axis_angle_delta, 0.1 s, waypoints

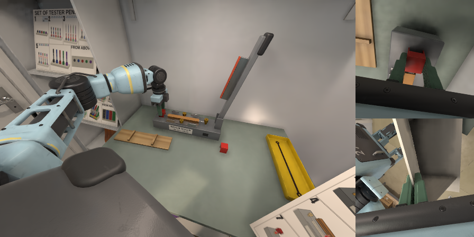R 351 -313 281, -41 28 -87, 72 -49 -50, 3. L 560 453 89, 1 -1 -100, 94 34 1, 30. Base. Head 37 39. Camera 170 49 485, 62 47 -63, 60 -80 0

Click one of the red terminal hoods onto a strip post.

right position: 0.1 0.1 0.1; rotation: 0.06 0.43 0.90 0.5; gripper: 0.0
left position: 0.0 0.2 -0.2; rotation: 0.70 0.71 -0.07 0.6; gripper: 0.0
base: 0.0 0.0 0.0
head: -1.0 -0.5
